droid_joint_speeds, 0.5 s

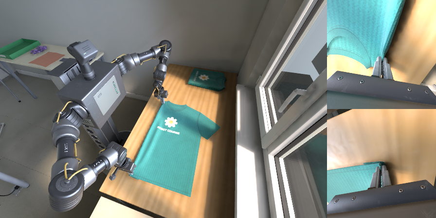R joints 103 48 -126 137 -64 -21 82, 387 -311 28, 15 1 -99, -99 -2 -15, 4. L joints 103 49 -126 139 -66 -22 86, 376 320 28, 15 1 -99, -99 -2 -15, 4. Torso joints 641. Base. Camera 712 -529 963, -24 62 -75, 94 33 -3

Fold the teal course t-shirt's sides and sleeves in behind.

[-0.07, 0.01, 0.09, -0.01, -0.08, 0.05, 0.01, 0.95, 0.02, -0.01, -0.05, -0.02, 0.05, 0.03, -0.02, 0.97, -0.001, 0.000, 0.000, 0.000]
